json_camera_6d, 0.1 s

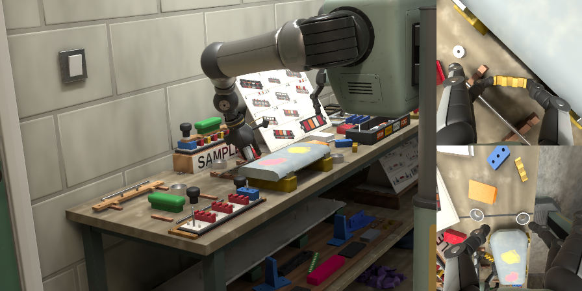R 369 -114 2095, 5 97 24, 80 10 -59, 68, tips 0 -44 145, 23 102 129, 0 42 146, -23 103 129. L 116 63 1996, 40 85 35, 5 36 -93, 52, tips 0 37 145, 23 -86 142, 0 -33 146, -23 -91 138. Base. Camera 585, -6 -97 -25
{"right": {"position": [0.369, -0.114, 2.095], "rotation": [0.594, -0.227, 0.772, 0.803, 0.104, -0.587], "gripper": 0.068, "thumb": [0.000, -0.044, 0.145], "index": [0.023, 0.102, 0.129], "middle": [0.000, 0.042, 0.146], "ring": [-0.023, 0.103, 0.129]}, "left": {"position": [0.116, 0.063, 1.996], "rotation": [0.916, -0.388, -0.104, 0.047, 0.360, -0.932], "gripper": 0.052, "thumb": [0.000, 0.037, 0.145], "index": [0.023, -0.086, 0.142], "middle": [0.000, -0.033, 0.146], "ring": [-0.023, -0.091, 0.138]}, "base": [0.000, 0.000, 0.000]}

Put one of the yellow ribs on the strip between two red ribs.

{"right": {"position": [0.369, -0.114, 2.095], "rotation": [0.594, -0.228, 0.772, 0.803, 0.104, -0.587], "gripper": 0.070, "thumb": [0.000, -0.044, 0.145], "index": [0.023, 0.102, 0.130], "middle": [0.000, 0.043, 0.146], "ring": [-0.023, 0.103, 0.128]}, "left": {"position": [0.114, 0.040, 1.988], "rotation": [0.916, -0.389, -0.100, 0.051, 0.361, -0.931], "gripper": 0.038, "thumb": [0.000, 0.018, 0.141], "index": [0.023, -0.089, 0.139], "middle": [0.000, -0.009, 0.140], "ring": [-0.023, -0.084, 0.142]}, "base": [0.000, 0.000, 0.000]}
